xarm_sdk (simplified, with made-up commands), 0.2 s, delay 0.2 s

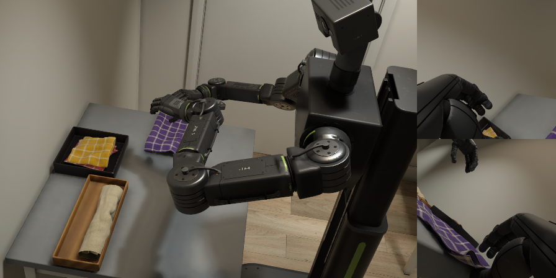R 501 -375 14, 54 60 -59, 39 43 81, 24, tips 13 22 105, 18 58 105, 3 58 105, -11 58 102, -23 58 92. L 499 -141 177, 36 -35 -86, -82 33 -47, 39, tips 12 -14 105, 18 -65 106, 3 -65 106, -11 -65 102, -23 -68 92. Base. Camera 286 1093 1111, 5 -78 -63, -98 -15 11
right.set_servo_cartesian([501.3, -375.2, 13.7, 125.9, -0.1, 137.9])
right.set_gripper_position(249)
right.move_thumb(12.7, 21.8, 104.8)
right.move_index(17.7, 57.6, 105.4)
right.move_middle(3.0, 58.5, 105.2)
right.move_ring(-10.8, 57.6, 102.0)
right.move_little(-23.2, 58.4, 91.7)
left.set_servo_cartesian([499.5, -141.2, 176.7, -151.3, -10.0, -117.1])
left.set_gripper_position(407)
left.move_thumb(12.1, -13.8, 104.6)
left.move_index(17.6, -64.9, 105.7)
left.move_middle(3.1, -65.0, 105.7)
left.move_ring(-10.8, -65.2, 102.4)
left.move_little(-22.7, -67.5, 92.0)
base.move(0.0, 0.0, 0.0)

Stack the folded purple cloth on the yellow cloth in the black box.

right.set_servo_cartesian([498.8, -377.4, 13.4, 125.9, -0.1, 137.9])
right.set_gripper_position(65)
right.move_thumb(12.7, 31.2, 104.8)
right.move_index(17.7, 49.3, 105.4)
right.move_middle(3.0, 47.6, 105.3)
right.move_ring(-10.8, 49.2, 102.0)
right.move_little(-23.2, 50.2, 91.8)
left.set_servo_cartesian([499.5, -141.0, 176.5, -151.3, -10.0, -117.1])
left.set_gripper_position(410)
left.move_thumb(12.2, -13.6, 104.6)
left.move_index(17.5, -64.5, 105.7)
left.move_middle(3.1, -64.7, 105.7)
left.move_ring(-10.8, -64.7, 102.4)
left.move_little(-22.7, -67.1, 92.0)
